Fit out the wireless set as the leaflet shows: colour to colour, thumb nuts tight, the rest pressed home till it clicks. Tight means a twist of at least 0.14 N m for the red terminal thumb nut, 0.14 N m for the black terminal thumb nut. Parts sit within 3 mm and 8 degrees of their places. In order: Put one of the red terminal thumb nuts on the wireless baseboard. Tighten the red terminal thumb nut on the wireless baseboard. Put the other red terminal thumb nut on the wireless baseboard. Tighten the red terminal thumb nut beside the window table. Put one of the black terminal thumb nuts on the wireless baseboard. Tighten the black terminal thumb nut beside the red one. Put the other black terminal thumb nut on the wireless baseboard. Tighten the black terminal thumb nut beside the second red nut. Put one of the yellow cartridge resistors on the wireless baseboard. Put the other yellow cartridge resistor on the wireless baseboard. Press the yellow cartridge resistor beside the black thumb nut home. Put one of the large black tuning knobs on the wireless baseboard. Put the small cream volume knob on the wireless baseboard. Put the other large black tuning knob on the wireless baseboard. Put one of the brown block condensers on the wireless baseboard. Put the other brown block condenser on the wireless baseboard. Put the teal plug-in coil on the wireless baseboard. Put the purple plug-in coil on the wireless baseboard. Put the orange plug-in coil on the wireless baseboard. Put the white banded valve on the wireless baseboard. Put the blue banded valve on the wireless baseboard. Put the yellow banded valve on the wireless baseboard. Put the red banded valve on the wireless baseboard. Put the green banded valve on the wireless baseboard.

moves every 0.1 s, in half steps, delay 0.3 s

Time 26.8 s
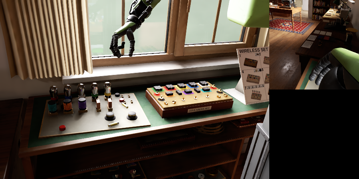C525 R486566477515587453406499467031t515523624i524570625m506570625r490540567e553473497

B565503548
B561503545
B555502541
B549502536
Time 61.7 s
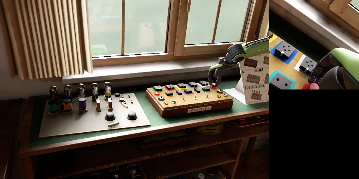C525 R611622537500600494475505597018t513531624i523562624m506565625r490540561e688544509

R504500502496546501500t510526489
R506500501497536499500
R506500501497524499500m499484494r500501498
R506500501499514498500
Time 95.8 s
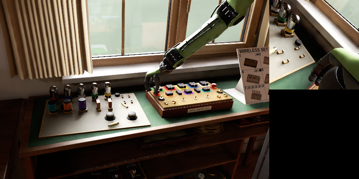C525 R525623513499600500431499573024t517529624i524568625m506568626r490540566e597524491

R502500513t494500500
R503500515t494499500
R504498514502500499500t494497500
R506500513t494496501
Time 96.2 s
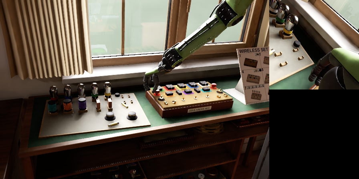C525 R524623514498600501431498573022t516530623i524568625m506568626r490540566e596524491

R509500513t494495501
R510500512t494494501
R510502512t493492501
R512502511t493491501
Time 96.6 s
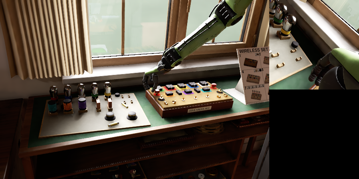C525 R524623516498600502432497573022t516531623i524568625m506568626r490540566e595524491

R514502510t493490501
R515502509t493488501
R517502508t494487502
R518502505t495485502
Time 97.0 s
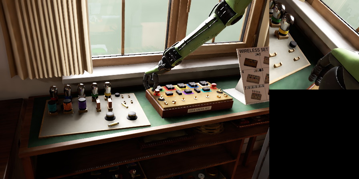C525 R524622518498600502431497573021t515532623i524568625m506568626r490540566e595524491

Rt497483502
Rt500483502
Rt503484502
Rt506487502
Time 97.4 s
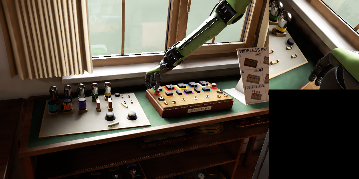C525 R527623520499600502432498573022t509531623i524568625m506568626r490540566e596523492

R496500493t509491501
Rt511495501
Rt512498501
Rt514500501
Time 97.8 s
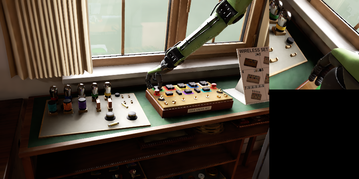C525 R528623520499600502431498573034t506518624i524568625m506568626r490540566e597523492

Rt514501501
R496498493t515502501
R498498494t516503500
R497500492t515503500
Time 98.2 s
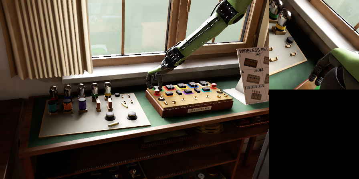C525 R528623520499600502431498573034t508519624i524568625m506568626r490540566e597523492

R498500489t514504500
R497498488498502501500
R497498488t513503500
R498498487498500501500
